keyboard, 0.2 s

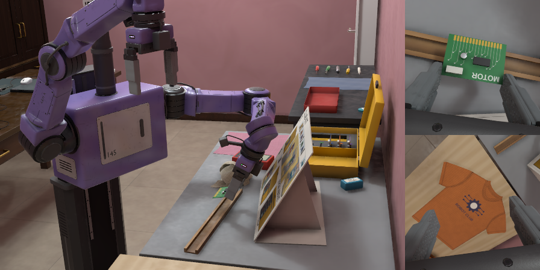R -117 268 1142, 0 100 0, 69 0 72, 94. L 66 681 1487, -39 91 13, 33 1 94, 79. Base. Camera 756, -1 32 95, 100 4 0

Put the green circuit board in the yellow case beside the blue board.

L> d21 r5 w43 k2 q1 l4 x6
